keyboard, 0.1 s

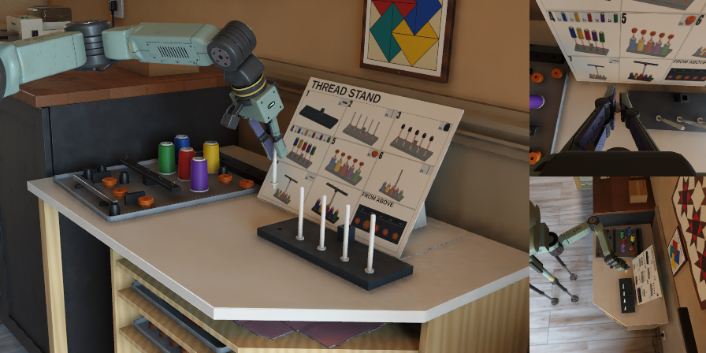R 35 377 1389, 37 86 35, 66 2 -75, 6. Base. Camera 538, 1 30 95, 100 -2 0

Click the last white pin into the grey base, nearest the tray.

> d4 f6 s19 e1 x6
